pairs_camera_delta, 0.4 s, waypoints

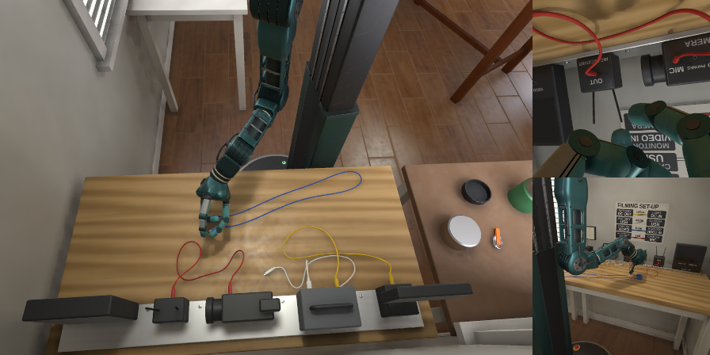R -169 153 877, -17 98 -13, 76 5 -65, 24, tips 0 29 106, 14 8 153, -14 8 152. Base. Camera 967, 3 -46 -89

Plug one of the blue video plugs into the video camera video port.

position x=+17 y=-19 z=+25 rotation rx=+19.3 ry=-25.7 rz=-4.0 grip=-1 thumb thumb_x=+0 thumb_y=+0 thumb_z=+0 index index_x=+0 index_y=+0 index_z=+0 middle middle_x=+0 middle_y=+0 middle_z=-1 | base forward=+0 left=+0 turn_left=+0.0
